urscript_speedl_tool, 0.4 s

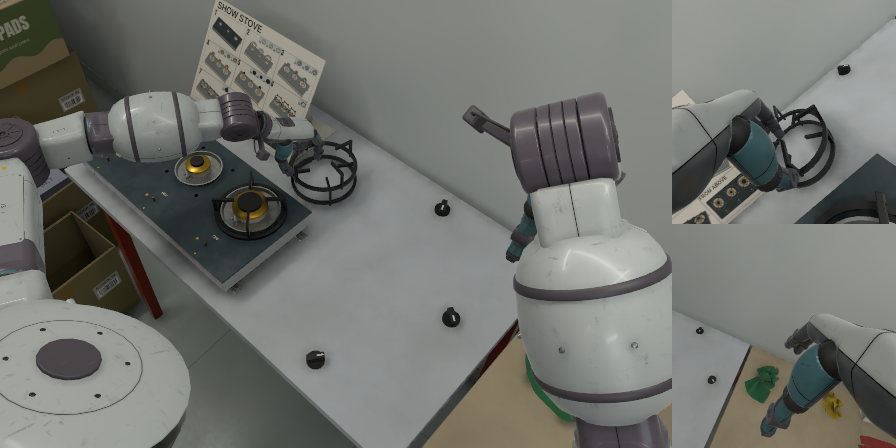R 287 601 487, 0 100 0, 77 0 63, 119, tips 21 -14 152, 30 130 154, 6 130 155. L -71 1072 1052, 13 99 9, -82 15 -55, 38, tips 21 -18 153, 21 -99 155, 9 -54 92. Base. Camera 1183, 1 78 62, 100 -1 0

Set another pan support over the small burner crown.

speedl(in_tool([0.000, 0.000, 0.000, 0.00, 0.00, 0.00]), a=5) # right
rq_move(0) # right
set_thumb([0.000, 0.000, 0.000]) # right
set_index([0.000, 0.000, 0.000]) # right
set_middle([0.000, 0.000, 0.000]) # right
speedl(in_tool([0.001, 0.000, 0.002, 0.00, 0.00, 0.00]), a=5) # left
rq_move(193) # left
set_thumb([0.000, -0.008, 0.000]) # left
set_index([0.000, 0.017, 0.000]) # left
set_middle([0.000, 0.000, 0.000]) # left
set_base([0.000, 0.000, 0.000])
